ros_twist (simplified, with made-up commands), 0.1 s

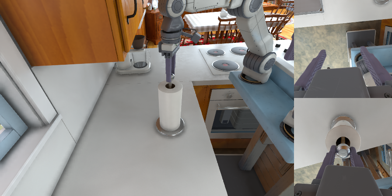R 723 21 283, 0 0 -100, -40 -92 0, 31. L 521 317 467, 0 0 -100, 0 -100 0, 80. Camera 760 557 599, 9 -78 -61, -99 -5 -8

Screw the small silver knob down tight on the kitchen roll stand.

right_twist: {linear: {x: 0.000, y: 0.000, z: 0.000}, angular: {x: 0.03, y: 0.03, z: -1.78}}
right_gripper: {position: 0.000}
left_twist: {linear: {x: 0.000, y: 0.000, z: 0.000}, angular: {x: 0.00, y: 0.00, z: 0.00}}
left_gripper: {position: 0.080}
